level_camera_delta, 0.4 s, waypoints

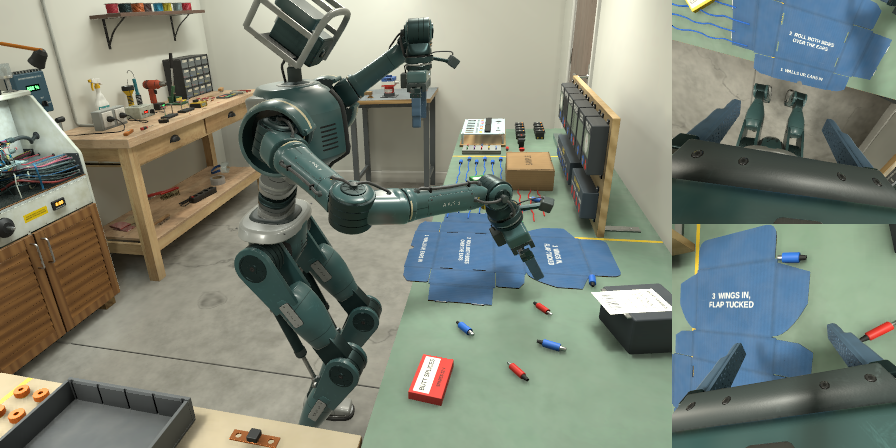R 393 538 1014, 48 85 22, 2 24 -97, 110. L 196 265 1298, 0 100 0, -27 0 -96, 110. Base. Camera 607, -3 39 92, 100 8 0

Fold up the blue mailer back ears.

R472501484490510536500 B500500500
